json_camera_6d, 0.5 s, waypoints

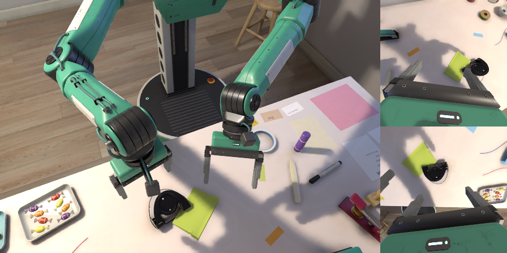R -106 127 671, 0 58 82, -82 47 -33, 110. L 102 137 709, -7 96 28, -99 -9 6, 110. Camera 808, 1 -58 -81
{"right": {"position": [-0.106, 0.127, 0.671], "rotation": [0.573, 0.672, -0.469, -0.819, 0.467, -0.332], "gripper": 0.110}, "left": {"position": [0.102, 0.137, 0.709], "rotation": [-0.078, 0.279, -0.957, -0.994, -0.089, 0.055], "gripper": 0.110}}

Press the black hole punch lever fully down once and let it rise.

{"done": true}
